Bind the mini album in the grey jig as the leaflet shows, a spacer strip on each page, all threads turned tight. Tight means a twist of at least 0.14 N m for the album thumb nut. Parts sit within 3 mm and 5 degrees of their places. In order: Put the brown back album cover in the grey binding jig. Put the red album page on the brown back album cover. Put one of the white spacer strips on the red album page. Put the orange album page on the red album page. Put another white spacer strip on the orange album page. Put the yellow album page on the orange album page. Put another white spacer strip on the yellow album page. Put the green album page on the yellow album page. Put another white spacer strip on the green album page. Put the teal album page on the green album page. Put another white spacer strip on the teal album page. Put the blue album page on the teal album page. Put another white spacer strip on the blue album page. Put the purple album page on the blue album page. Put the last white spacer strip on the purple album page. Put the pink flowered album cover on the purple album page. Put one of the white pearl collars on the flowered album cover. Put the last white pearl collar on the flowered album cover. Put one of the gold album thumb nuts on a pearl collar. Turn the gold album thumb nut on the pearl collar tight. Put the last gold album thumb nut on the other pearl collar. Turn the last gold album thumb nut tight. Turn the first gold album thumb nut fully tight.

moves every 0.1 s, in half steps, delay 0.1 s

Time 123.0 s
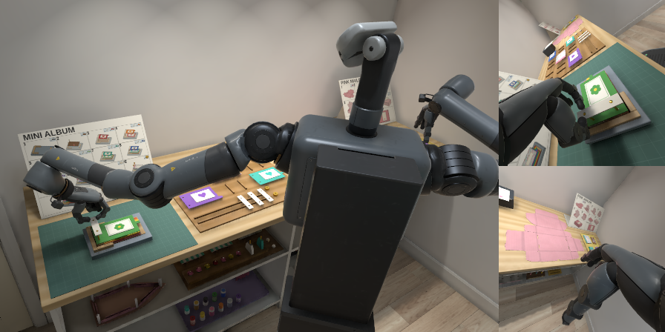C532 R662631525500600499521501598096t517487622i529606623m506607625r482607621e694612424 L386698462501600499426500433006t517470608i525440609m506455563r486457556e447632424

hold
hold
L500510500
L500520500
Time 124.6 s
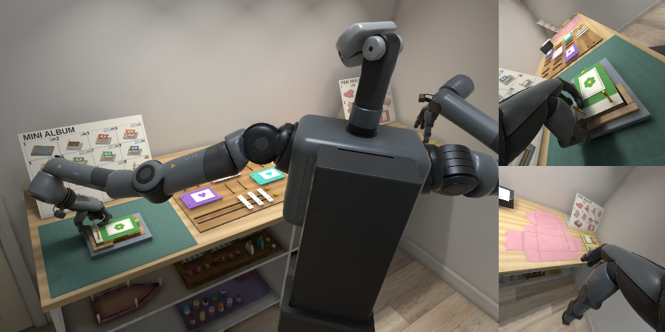C532 R661631525500600499521501598096t517487622i529606623m506607625r482607621e694612424 L386706463501600499426500433012t517474608i526435608m506456568r487459560e447633430

Lt501500500m500500505r500500504
Lr500500503
Lr500500502
hold
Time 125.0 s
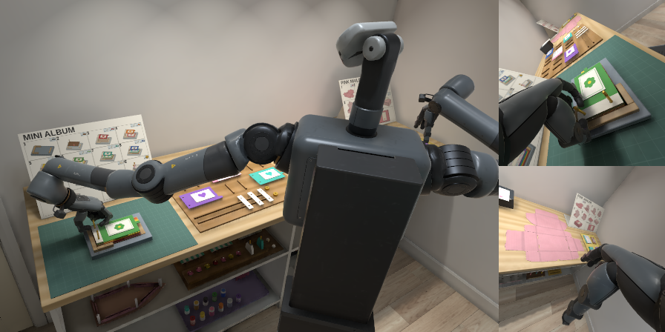C532 R661631525500600499521501598096t517487622i529606623m506607625r482607621e694612424 L386706463501600499426500433012t517474608i526434608m506457574r487460566e447633430

L500496500
L501482498
L503464499
L510446504
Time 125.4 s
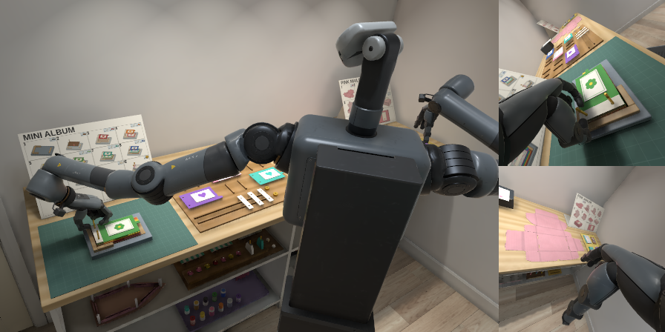C532 R661631526500600499521501598096t517487622i529606623m506607625r482607621e694612424 L386704463501600499426500433012t517474608i526434608m506456574r487460566e447633429

L519434512t500503500i500497501m500500501
L548454530500496500500t500508501i501491501e520510434
L575482547500490500500t500513502i501486503
L588500555500482500500t500514507i501486507
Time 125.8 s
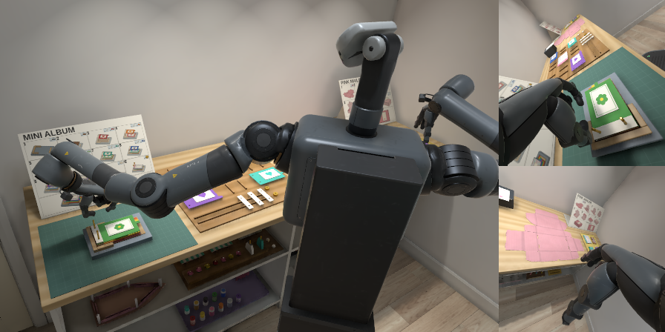C532 R661631525500600499521501598096t517487622i529606623m506607625r482607621e694612424 L394693468500600499428499431020t517479608i526429609m506457575r487460566e450634417

L591504559501476498500t500509505
L590508561501474498500
L588510562501472498500t500501501
L588510562501472498500
